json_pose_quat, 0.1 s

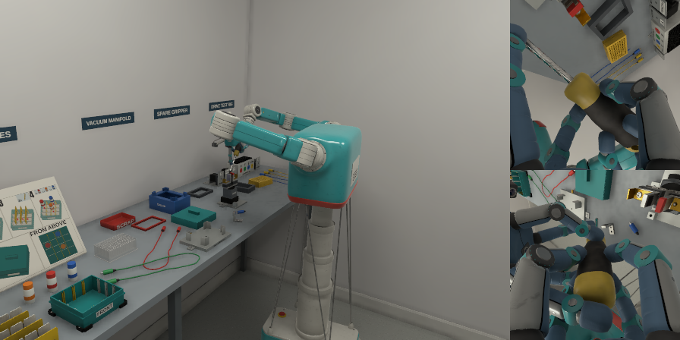R 439 -10 1151, -1 71 -70, -71 -50 -50, 26, tips 0 -20 122, 20 0 122, 0 20 122, -19 0 122. L 441 17 1127, 2 -64 -77, 100 2 1, 20, tips 0 15 122, 78 0 120, 0 -18 122, -83 0 117. Base. Camera -331 1670 1549, 36 -89 -27, -92 -39 4
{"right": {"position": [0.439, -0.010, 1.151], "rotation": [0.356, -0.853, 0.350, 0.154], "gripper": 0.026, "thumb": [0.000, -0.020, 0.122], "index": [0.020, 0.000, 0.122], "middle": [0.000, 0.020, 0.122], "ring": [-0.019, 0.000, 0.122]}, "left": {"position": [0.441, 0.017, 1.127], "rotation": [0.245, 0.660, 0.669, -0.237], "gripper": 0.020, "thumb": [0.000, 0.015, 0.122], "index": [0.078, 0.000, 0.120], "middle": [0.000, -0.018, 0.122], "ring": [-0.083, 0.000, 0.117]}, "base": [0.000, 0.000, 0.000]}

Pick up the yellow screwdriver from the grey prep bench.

{"right": {"position": [0.439, -0.011, 1.152], "rotation": [0.356, -0.854, 0.348, 0.153], "gripper": 0.011, "thumb": [0.000, 0.011, 0.101], "index": [-0.020, 0.000, 0.089], "middle": [0.000, -0.021, 0.088], "ring": [0.020, 0.000, 0.089]}, "left": {"position": [0.441, 0.016, 1.126], "rotation": [0.244, 0.660, 0.669, -0.238], "gripper": 0.021, "thumb": [0.000, 0.017, 0.122], "index": [0.077, 0.000, 0.120], "middle": [0.000, -0.019, 0.123], "ring": [-0.082, 0.000, 0.117]}}
